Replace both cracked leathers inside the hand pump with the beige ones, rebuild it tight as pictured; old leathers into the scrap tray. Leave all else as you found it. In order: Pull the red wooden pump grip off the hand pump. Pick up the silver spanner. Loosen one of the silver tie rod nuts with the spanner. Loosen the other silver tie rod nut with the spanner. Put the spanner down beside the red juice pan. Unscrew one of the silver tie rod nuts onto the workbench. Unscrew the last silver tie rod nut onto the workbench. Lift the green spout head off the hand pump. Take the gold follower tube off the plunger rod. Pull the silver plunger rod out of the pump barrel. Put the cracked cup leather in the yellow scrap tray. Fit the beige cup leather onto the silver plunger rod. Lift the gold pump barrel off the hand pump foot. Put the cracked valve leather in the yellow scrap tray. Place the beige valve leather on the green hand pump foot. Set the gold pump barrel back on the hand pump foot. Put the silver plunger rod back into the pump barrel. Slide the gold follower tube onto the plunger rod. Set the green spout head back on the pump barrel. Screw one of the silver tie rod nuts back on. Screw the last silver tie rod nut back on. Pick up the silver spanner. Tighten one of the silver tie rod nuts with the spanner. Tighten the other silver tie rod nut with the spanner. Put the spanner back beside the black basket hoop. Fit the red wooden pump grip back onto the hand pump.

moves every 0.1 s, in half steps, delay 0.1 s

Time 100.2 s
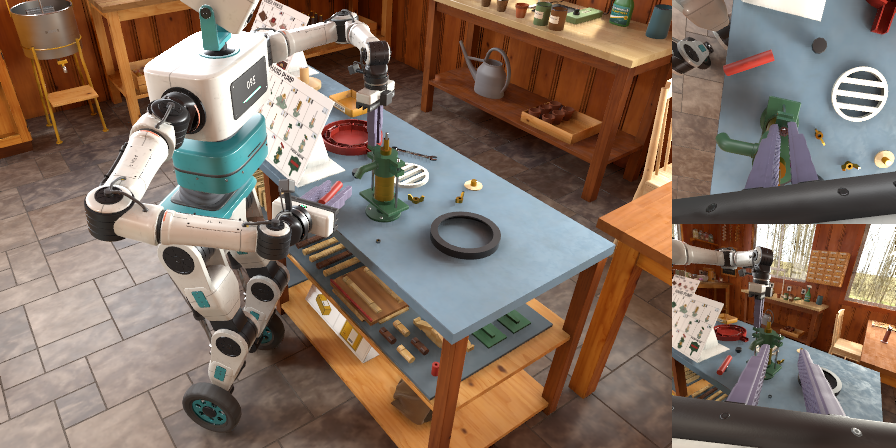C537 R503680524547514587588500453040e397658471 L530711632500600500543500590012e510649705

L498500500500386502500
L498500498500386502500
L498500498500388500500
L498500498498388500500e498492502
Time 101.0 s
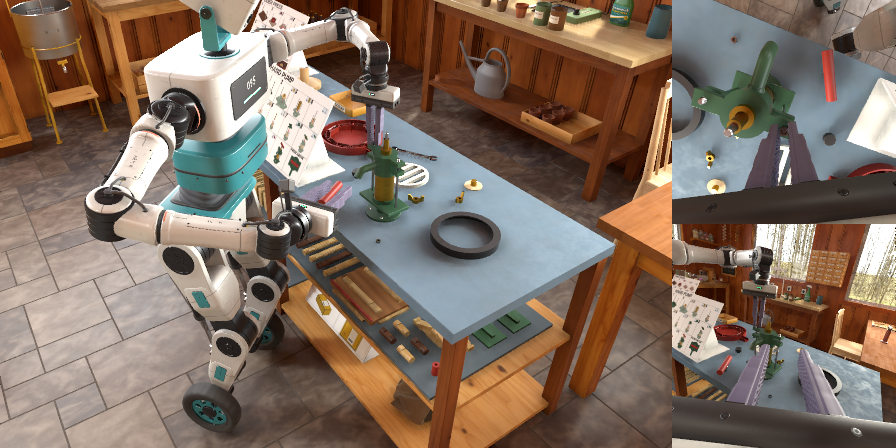C537 R503680525547514587588500453040e397658471 L530710633500600500404500527012e510647705

L500500498498386500500e498492502
L500500498498386500500
L500500498500386500500
L500500498500386500500
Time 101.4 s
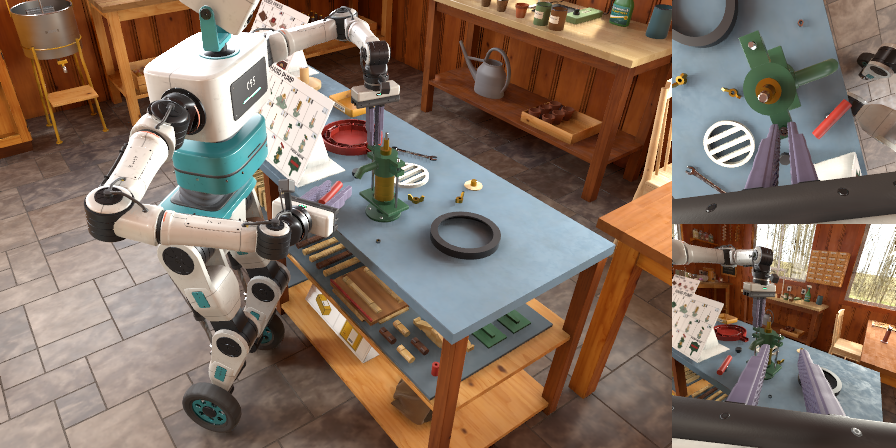C537 R503680525547514587588500453040e397658471 L530710633500600500417500444012e510646705

L500500498498386500500
L500500498498386500500e500496498
L500500498500388500500
L500500498500388500500
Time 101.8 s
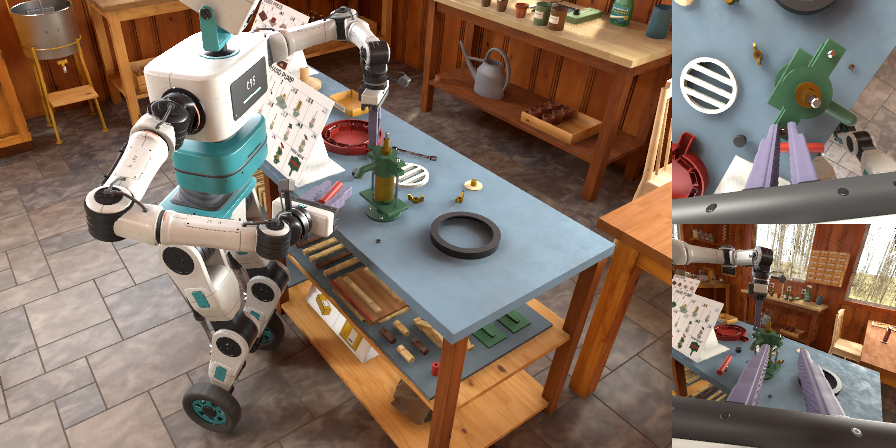C537 R503679525547514587588500453040e397657471 L530710632500600500490500401012e510646705

L502500498500386500500e500494498
L500500498500386500500
L500500500500386500500
L500500500500386500500
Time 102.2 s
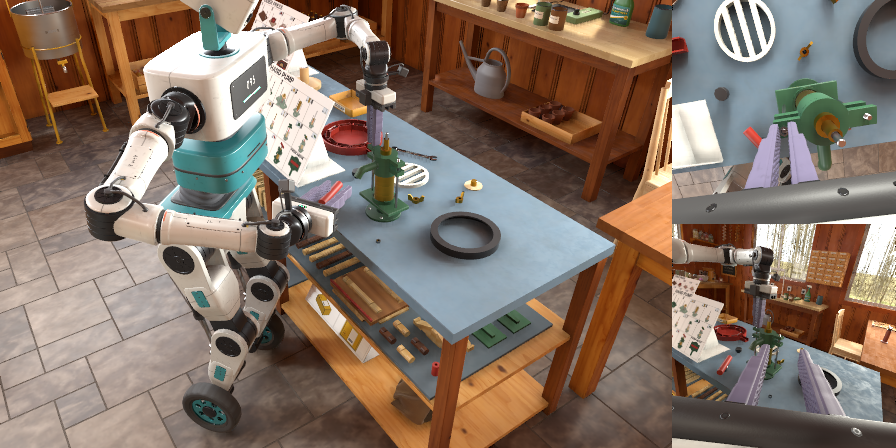C537 R503680525547514587588500453040e397658471 L530710632500600500570500428012e510645705

L500500500500394500510e498490502
L500500500500436500508
L500500500500478500500
hold
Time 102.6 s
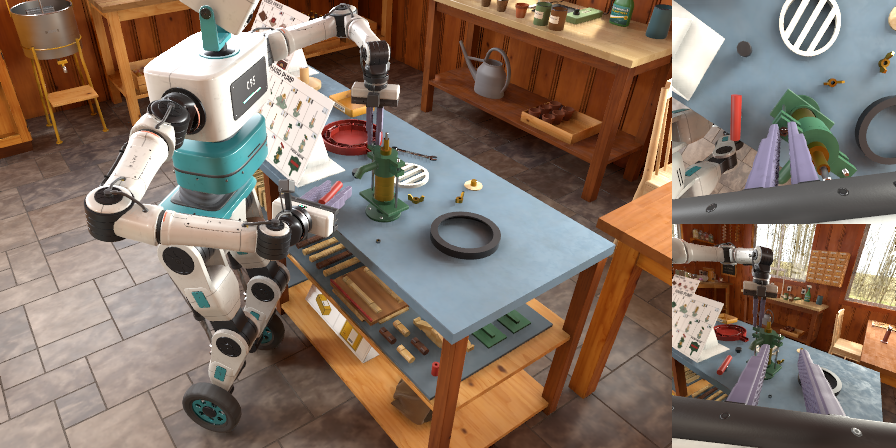C537 R503680524547514587588500453040e397658471 L530710632500600500598500482022e510644705

L500500500500508500500
L500500500500550500500
L500500500500592500500
L502500500500610500500
